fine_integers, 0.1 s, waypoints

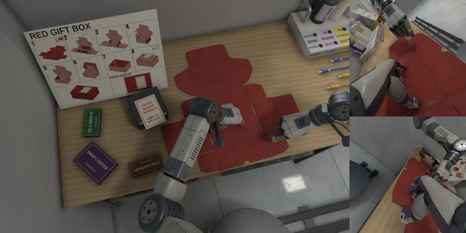R 426 -104 26, 0 7 -100, -3 100 7, 29, tips 16 16 107, 16 77 108, 6 44 74, -10 40 66, -21 39 60. L 517 76 13, 0 0 -100, -3 100 0, 71, tips 15 12 123, 15 -105 123, 6 -43 74, -10 -40 66, -21 -39 60. Base. Camera 251 338 921, 36 -9 -93, -23 -97 0
42618,-10359,2567,-480,31385,1108,2912,1594,1623,10705,1602,7690,10756,640,4379,7423,-1002,4009,6611,-2142,3905,5962,51723,7602,1295,-524,31375,33,7079,1503,1152,12269,1510,-10537,12345,628,-4318,7444,-967,-3992,6606,-2094,-3900,5999,0,0,0

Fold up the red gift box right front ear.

42671,-10378,2622,-458,31309,1110,2881,1598,1615,10698,1577,7702,10757,641,4384,7417,-1014,4098,6623,-2068,3909,5967,51714,7659,927,-525,31411,86,5442,1501,719,12412,1533,-9575,12632,654,-4301,7421,-985,-4025,6598,-2073,-3868,6048,21,21,9
